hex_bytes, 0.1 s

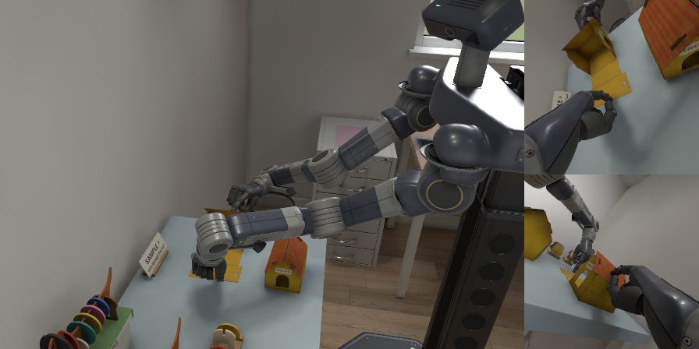R -56 767 1108, -44 59 -68, -32 -81 -49, 0, tips 32 78 95, 29 110 121, 5 40 64, -10 37 59, -22 37 55. L -96 771 806, -7 98 -18, 13 -17 -98, 0, tips 33 -78 95, 29 -109 121, 5 -40 64, -10 -38 59, -22 -37 54. Base. Camera 1600, 1 48 87, 100 -3 0

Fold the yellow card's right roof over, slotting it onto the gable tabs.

7FF7EF811800800800FFF8008008008008008008008008008008008008008008008017FA7FE800800800FFF800800800800800800800800800800800800800800800800800800
